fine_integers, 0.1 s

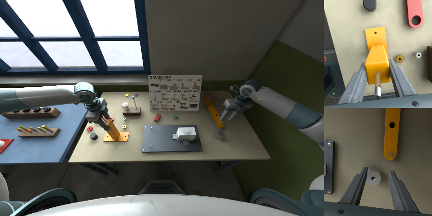R 532 -420 141, 0 0 -100, 2 -100 0, 46. L 475 329 165, 0 0 -100, 100 1 0, 44. Base. Head 0 50. Camera 132 0 735, 64 0 -77, 0 -100 0
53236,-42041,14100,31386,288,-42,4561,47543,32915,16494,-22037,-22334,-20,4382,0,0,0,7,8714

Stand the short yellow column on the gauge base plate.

53246,-42039,14096,31383,289,-41,4561,47567,32716,17899,-22128,-22232,-7,3373,1,0,2,-4,8713
